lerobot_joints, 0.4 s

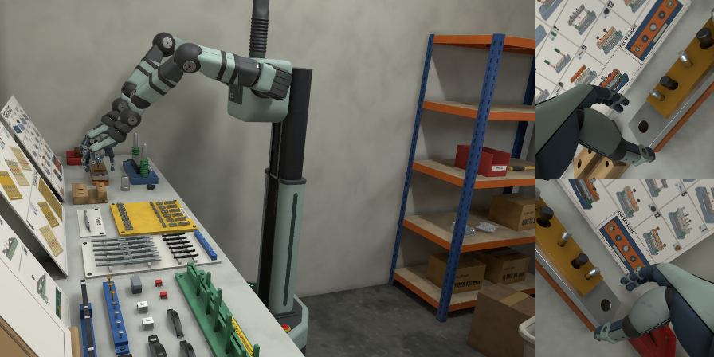R joints 114 2 9 85 5 9 -8, 618 -156 61, 1 0 -100, 99 11 1, 67, tips 13 -1 105, 20 79 106, 5 79 106, -8 34 55. L joints 106 1 35 77 29 9 -13, 618 51 59, 0 -1 -100, -100 9 0, 67, tips 12 1 104, 20 -79 106, 5 -78 105, -8 -34 55. Torso joints 801. Base. Camera 734 1629 470, -41 -87 -26, -91 40 8
{"right_j1.pos": 114.2, "right_j2.pos": 2.0, "right_j3.pos": 9.4, "right_j4.pos": 85.5, "right_j5.pos": 5.0, "right_j6.pos": 8.6, "right_j7.pos": -8.1, "right_grip.pos": 83, "right_thumb_x.pos": 12.8, "right_thumb_y.pos": -0.6, "right_thumb_z.pos": 104.7, "right_index_x.pos": 20.0, "right_index_y.pos": 78.6, "right_index_z.pos": 105.8, "right_middle_x.pos": 5.0, "right_middle_y.pos": 79.2, "right_middle_z.pos": 105.6, "right_ring_x.pos": -8.3, "right_ring_y.pos": 34.1, "right_ring_z.pos": 55.3, "left_j1.pos": 106.1, "left_j2.pos": 0.7, "left_j3.pos": 35.2, "left_j4.pos": 76.7, "left_j5.pos": 29.3, "left_j6.pos": 9.5, "left_j7.pos": -13.1, "left_grip.pos": 83, "left_thumb_x.pos": 12.5, "left_thumb_y.pos": 0.6, "left_thumb_z.pos": 104.4, "left_index_x.pos": 20.3, "left_index_y.pos": -79.2, "left_index_z.pos": 105.6, "left_middle_x.pos": 5.1, "left_middle_y.pos": -78.4, "left_middle_z.pos": 105.5, "left_ring_x.pos": -8.2, "left_ring_y.pos": -33.6, "left_ring_z.pos": 55.4, "t1.pos": 801.1, "forward.pos": 0.0, "left.pos": 0.0, "turn_left.pos": 0.0}

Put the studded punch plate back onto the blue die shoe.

{"right_j1.pos": 110.1, "right_j2.pos": 1.7, "right_j3.pos": 9.1, "right_j4.pos": 82.9, "right_j5.pos": 4.5, "right_j6.pos": 10.3, "right_j7.pos": -8.3, "right_grip.pos": 83, "right_thumb_x.pos": 12.9, "right_thumb_y.pos": -0.8, "right_thumb_z.pos": 104.6, "right_index_x.pos": 20.0, "right_index_y.pos": 78.8, "right_index_z.pos": 105.8, "right_middle_x.pos": 4.9, "right_middle_y.pos": 79.4, "right_middle_z.pos": 105.6, "right_ring_x.pos": -8.3, "right_ring_y.pos": 34.1, "right_ring_z.pos": 54.6, "left_j1.pos": 102.5, "left_j2.pos": -0.5, "left_j3.pos": 33.9, "left_j4.pos": 74.0, "left_j5.pos": 28.3, "left_j6.pos": 10.7, "left_j7.pos": -13.5, "left_grip.pos": 83, "left_thumb_x.pos": 12.6, "left_thumb_y.pos": -0.3, "left_thumb_z.pos": 104.5, "left_index_x.pos": 20.2, "left_index_y.pos": -79.4, "left_index_z.pos": 105.5, "left_middle_x.pos": 5.1, "left_middle_y.pos": -78.0, "left_middle_z.pos": 105.5, "left_ring_x.pos": -8.2, "left_ring_y.pos": -33.6, "left_ring_z.pos": 55.5, "t1.pos": 801.2, "forward.pos": 0.0, "left.pos": -0.1, "turn_left.pos": 0.0}
